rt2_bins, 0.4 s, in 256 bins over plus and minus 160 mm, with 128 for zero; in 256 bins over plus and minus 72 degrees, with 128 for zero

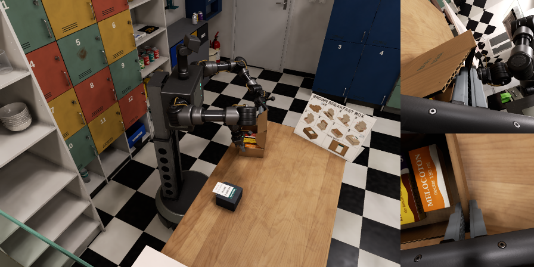R 441 -102 62, 35 1 -94, 2 -100 0, 9. L 529 118 198, 2 -100 -1, -64 -2 77, 2. Base. Camera 474 -1444 1305, -18 75 -64, 98 20 -3

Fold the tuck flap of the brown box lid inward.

0 128 128 128 128 128 128 255 123 128 150 127 193 127 209 128 128 128
